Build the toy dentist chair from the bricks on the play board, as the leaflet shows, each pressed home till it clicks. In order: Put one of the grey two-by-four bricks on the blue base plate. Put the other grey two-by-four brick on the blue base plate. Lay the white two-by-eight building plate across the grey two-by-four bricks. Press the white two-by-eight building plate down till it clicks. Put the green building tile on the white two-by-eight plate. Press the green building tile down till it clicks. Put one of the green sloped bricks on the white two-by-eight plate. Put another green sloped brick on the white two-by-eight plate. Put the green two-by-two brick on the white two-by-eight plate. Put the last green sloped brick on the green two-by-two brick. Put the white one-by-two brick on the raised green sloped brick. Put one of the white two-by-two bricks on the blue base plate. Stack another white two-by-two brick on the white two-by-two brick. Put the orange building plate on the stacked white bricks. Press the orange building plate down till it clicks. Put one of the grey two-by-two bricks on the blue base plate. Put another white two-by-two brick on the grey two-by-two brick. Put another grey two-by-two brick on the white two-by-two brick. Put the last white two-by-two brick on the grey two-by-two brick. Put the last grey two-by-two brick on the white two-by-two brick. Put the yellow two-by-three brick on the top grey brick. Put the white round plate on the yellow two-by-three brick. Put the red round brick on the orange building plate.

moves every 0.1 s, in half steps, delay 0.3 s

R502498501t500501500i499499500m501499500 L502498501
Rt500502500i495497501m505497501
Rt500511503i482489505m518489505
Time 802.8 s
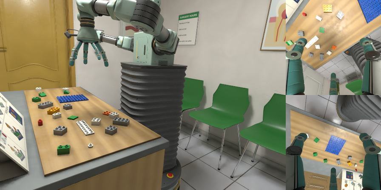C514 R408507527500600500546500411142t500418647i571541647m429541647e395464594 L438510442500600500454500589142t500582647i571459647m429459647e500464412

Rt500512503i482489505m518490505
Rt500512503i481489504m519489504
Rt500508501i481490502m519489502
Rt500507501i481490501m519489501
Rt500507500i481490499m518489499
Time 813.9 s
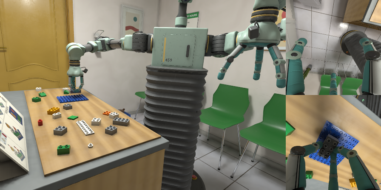C514 R398557505500600500558500419019t500461647i506504646m494503646e427484566 L579510372500600500402500522142t500582647i571459647m429459647e642463401

R502510501
R500506500
R502504501
hold
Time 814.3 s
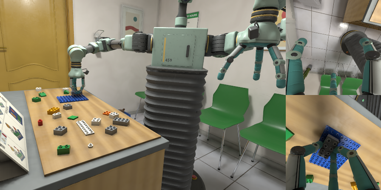C514 R398560506500600500557500418019t500461647i506504646m494503646e429484568 L579510372500600500402500522142t500582647i571459647m429459647e642464401

hold
hold
R503500500503500503500
R504502498506498505500
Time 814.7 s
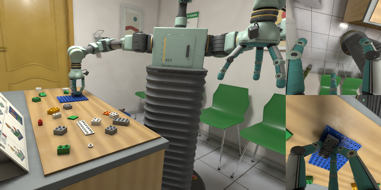C514 R398561506500600500558500418019t500461647i506504646m494503646e429485568 L579510372500600500402500522142t500582647i571459647m429459647e642464401

R505504497
R504502498
R502502501
R502502501
R502504501
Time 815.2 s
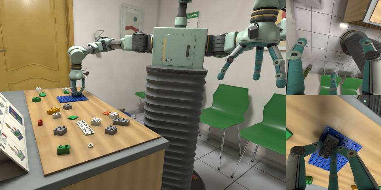C514 R398562506498600502558503419019t500461647i506504646m494503646e428484567 L579510372500600500402500522142t500582647i571459647m429459647e642464401

hold
hold
hold
hold
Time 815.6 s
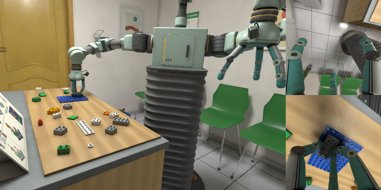C514 R398563506498600502558503419019t500461647i506504646m494503646e428485566 L579510372500600500402500522142t500582647i571459647m429459647e642464401

R502502501t500520494i479488484m520488484
Rt500529489i470482472m530483473
R502506501t500530488i469482471m531482471
R503512503
R502516504
R502522504t500529489
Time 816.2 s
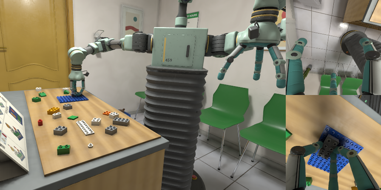C514 R398563506498600503558504419017t500462646i505503645m495503645e427485566 L579510372500600500402500522142t500582647i571459647m429459647e642464401

R501528506
R499530507
R499528507
R499524507
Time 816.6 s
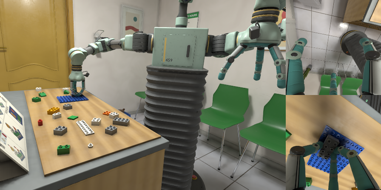C514 R398564506497600503558504419017t500462645i505504645m495503645e427485566 L579510372500600500402500522142t500582647i571459647m429459647e642464401

R500512503
R502498501
R502496501500500497500
hold
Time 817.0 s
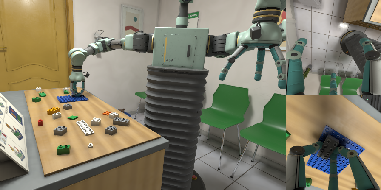C514 R399565506496600503558504419017t500462645i505503645m495503645e427485566 L580510372500600500402500522142t500582647i571459647m429459647e642464401

hold
hold
hold
Rt500508498i484490488m515491488
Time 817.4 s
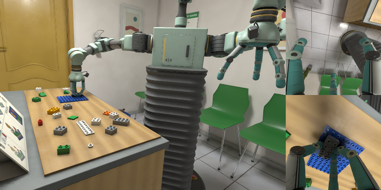C514 R398564506498600503558504419017t500462645i505504645m495503645e427484566 L579510372500600500402500522142t500582647i571459647m429459647e642464401

Rt500492500i508504500m492504500
Rt500489500
Rt500489500i508504500m491505501
Rt500496500i510505502m489506502
Rt500504500i511506502m488506502
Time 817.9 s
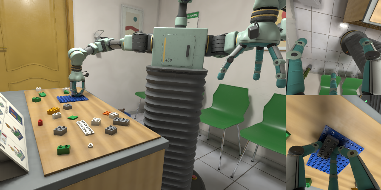C514 R399564506498600503558504419023t500458645i507504645m493504644e427484566 L579510372500600500402500522142t500582647i571459647m429459647e642464401

Rt500507500i512506502m488506502
Ri512506502m490505502
Ri510505502
Ri510506504m492505504
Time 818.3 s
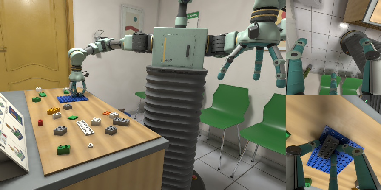C514 R399564506498600503558504419041t500454645i517510646m482510646e427484566 L579510372500600500402500522142t500582647i571459647m429459647e642464401

Ri505504504m496503504
Ri500502503m500502503
Ri496501502m502501502
R503498500i493500501m504500501
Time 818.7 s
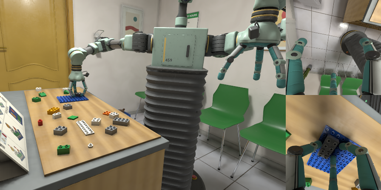C514 R398564506498600503558504419048t500457645i524513647m477513647e427484566 L579510372500600500402500522142t500582647i571459647m429459647e642464401

R506470492e495496493
R513442474500494500500i497498497m503499497e490486490
R532434436500478500500i500498497m501499497e469484465
R552450398501458498500t500499501i502499498
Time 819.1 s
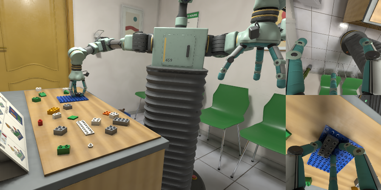C514 R399563506498600503558503419044t500457645i520513649m479512649e427484566 L579510372500600500402500522142t500582647i571459647m429459647e642464401

R571474372501438498500m499500500
R577488364500426497500t500498501
R584494368500418497500
R588498373501412496500
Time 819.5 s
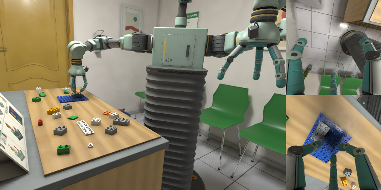C514 R404554494498600503570504429042t500457646i519511646m481511646e423482561 L579510373500600500402500522142t500582647i571459647m429459647e642463401

R592498381500408497500
R594498388500408497500
R596496395500408497500
R599496397500408497500
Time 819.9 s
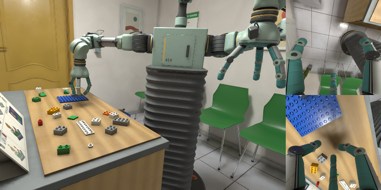C514 R418553470498600503596503471043t500455646i519511646m481511647e411481541 L579510372500600500402500522142t500582647i571459647m429459647e642464401

R601496401500406497500
R605498405498406496500e498508341
R610498409500406497500e509500337
R617496410498408499500
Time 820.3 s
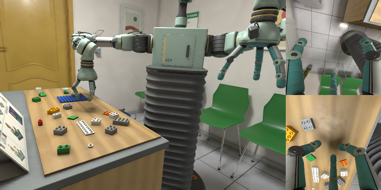C514 R434553452498600502597501526043t500455646i519511646m481511647e404483516 L579510372500600500402500522142t500582647i571459647m429459647e642463401

R623496412498410499500
R629496414498416499500
R627500423500426497500
R621502434498438499500
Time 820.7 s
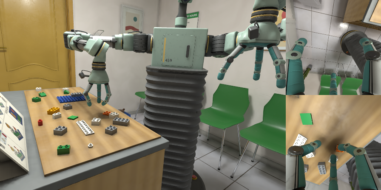C514 R453553435499600501567500574043t500455646i519511646m481511647e404484488 L579510372500600500402500522142t500582647i571459647m429459647e642464401

R595512453498456499500
R566520469498472499500
R534522487
R514516496
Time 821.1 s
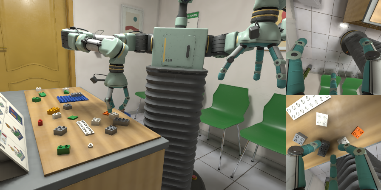C514 R475554421499600501530500596043t500455646i519511646m481511647e414484460 L579510372500600500402500522142t500582647i571459647m429459647e642463401

R502508501
hold
hold
hold
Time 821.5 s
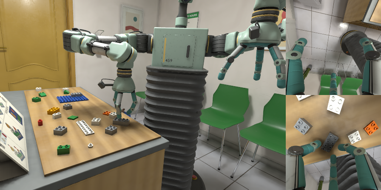C514 R481558418500600500521500598043t500455646i519511646m481511647e420487451 L579510372500600500402500522142t500582647i571459647m429459647e642464401

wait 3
R499500502
hold
hold
R500498503
hold
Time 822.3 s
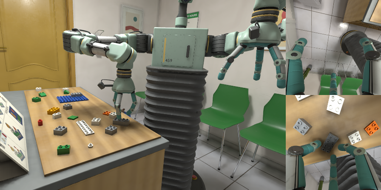C514 R481558418500600500522500598043t500455646i519511646m481511647e420487451 L579510372500600500402500522142t500582647i571459647m429459647e642464401

hold
R500522503t500505500i497498500m504497500
R499542504
R499544504t500505500i497498500m504497500
R500524503t500505500i496498500m505498500
Rt500505500i496498500m505498500
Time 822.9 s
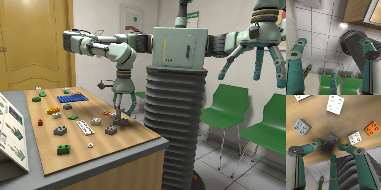C514 R481559418500600500522500598042t500456647i519511646m481511647e420488451 L579510372500600500402500522142t500582647i571459647m429459647e642464401

Rt500505500m505498500
Rt500499500i496498500m501499500
Ri496497500
Rt500501500i500499500m501498499
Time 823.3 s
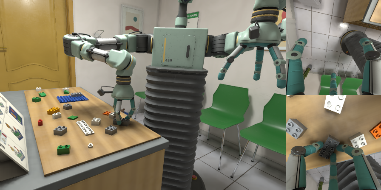C514 R481565419500600500522500598031t500462647i515509646m486508647e420491451 L579510372500600500402500522142t500582647i571459647m429459647e642464401

Rt500507499i497498498m507495497
Rt500512497i493495495m512493494
Rt500514496i488493492m514491491
Ri490493494m511491493
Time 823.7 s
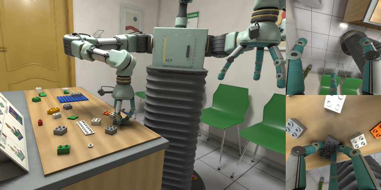C514 R481565419500600500522500598029t500461647i512507647m488508647e420491451 L579510372500600500402500522142t500582647i571459647m429459647e642464401

R497492503t500513496i493493496m506490495
R487466510500498500500t500513497i494493497m505490496
R466440519498496499500t500512497
R429440540498490499500
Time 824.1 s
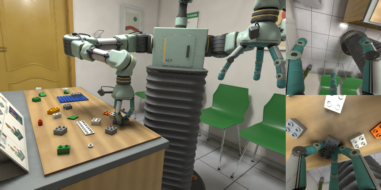C514 R481565419500600500522500598020t500464646i508506644m495507644e420491451 L579510372500600500402500522142t500582647i571459647m429459647e642464401

R394460561500484500500i496492496m505489495
R370482577500478500500e433470646
R363490582500474500500
R364494585500472500500
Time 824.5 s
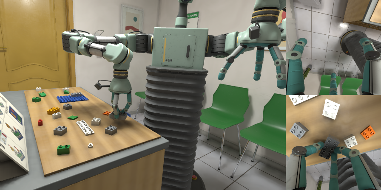C514 R476558421500600500519500598020t500463647i507506645m494506645e416486457 L579510372500600500402500522142t500582647i571459647m429459647e642464401

R368496589500470500500t500514496i497493496m504489495
R370496593502466501500
R372496594499464502500
R374496598500464503500i498493498m503489496
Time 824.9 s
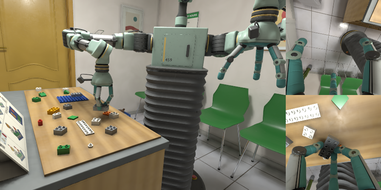C514 R453555435501600499505501600020t500463647i507505644m494505645e405482485 L579510372500600500402500522142t500582647i571459647m429459647e642463401

R377496601499464502500e524514651
R380496603502464501500e530514638
R381496605500466500500e537514626
R384494607500466503500
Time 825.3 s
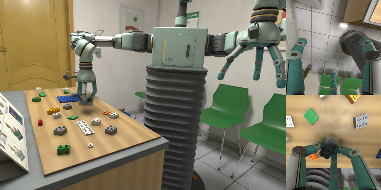C514 R430555451501600499485501599020t500463647i508505644m494505645e404482516 L579510372500600500402500522142t500582647i571459647m429459647e642463401

R386494611499468502500
R391496615500468503500
R393496616502470501500i499492497m502489496e537490569
R401496613502474501500e533490558
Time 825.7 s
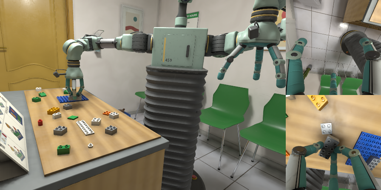C514 R409555469501600499465501594020t500463647i508505645m494505645e410485539 L579510372500600500402500522142t500582647i571459647m429459647e642463401

R411496606499478502500e527494543
R431500588499484502500e520492532
R449504566e513496519
R469512542502494501500
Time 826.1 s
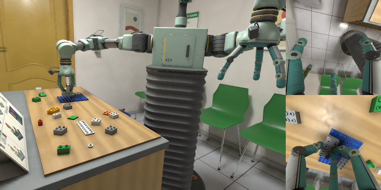C514 R390555489501600499449501586021t500463647i508505644m494505645e417483553 L579510372500600500402500522142t500582647i571459647m429459647e642464401

R483518525
R494520511
R499518504
R503514503
